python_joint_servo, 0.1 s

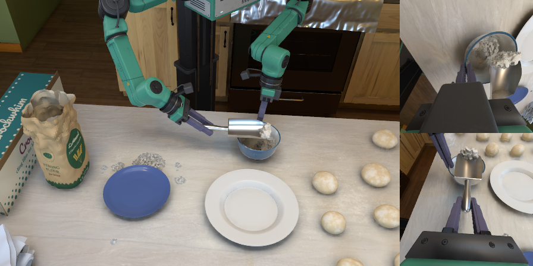R joints 90 104 -133 93 -21 43 -107, 388 -367 104, 49 58 -65, 71 -70 -8, 21. L joints 76 -12 -101 65 80 -62 120, 448 -198 74, 6 -25 -97, 63 -74 23, 4. Torso joints 920. Camera 1073 -993 966, -55 47 -69, 65 76 0
right.servo_j([1.579, 1.807, -2.320, 1.622, -0.374, 0.752, -1.866])
right.gripper.move(0.021)
left.servo_j([1.327, -0.215, -1.771, 1.134, 1.398, -1.080, 2.088])
left.gripper.move(0.004)
torso.move(0.920)

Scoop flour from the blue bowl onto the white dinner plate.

right.servo_j([1.512, 1.792, -2.284, 1.622, -0.275, 0.724, -1.929])
right.gripper.move(0.000)
left.servo_j([1.328, -0.211, -1.773, 1.141, 1.393, -1.076, 2.092])
left.gripper.move(0.000)
